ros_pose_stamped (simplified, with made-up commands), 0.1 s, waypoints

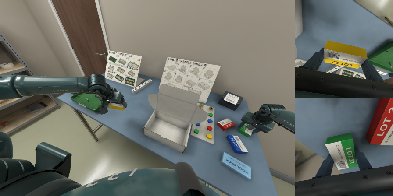R 624 -452 19, 22 -14 -97, 53 85 0, 50. L 448 315 164, 43 3 -90, -7 100 0, 86. Base. Head 18 40. Camera 110 26 556, 73 24 -65, 31 -95 0
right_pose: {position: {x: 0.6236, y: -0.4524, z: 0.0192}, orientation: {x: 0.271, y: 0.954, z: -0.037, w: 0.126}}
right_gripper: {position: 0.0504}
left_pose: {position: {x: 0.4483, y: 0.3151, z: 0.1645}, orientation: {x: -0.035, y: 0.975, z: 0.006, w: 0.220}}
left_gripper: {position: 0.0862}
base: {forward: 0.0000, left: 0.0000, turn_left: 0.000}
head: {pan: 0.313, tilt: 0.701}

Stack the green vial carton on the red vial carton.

right_pose: {position: {x: 0.6234, y: -0.4519, z: 0.0492}, orientation: {x: 0.271, y: 0.954, z: -0.037, w: 0.122}}
right_gripper: {position: 0.0406}
left_pose: {position: {x: 0.4483, y: 0.3157, z: 0.1647}, orientation: {x: -0.035, y: 0.975, z: 0.006, w: 0.220}}
left_gripper: {position: 0.0764}
base: {forward: 0.0001, left: -0.0004, turn_left: 0.000}
head: {pan: 0.304, tilt: 0.701}
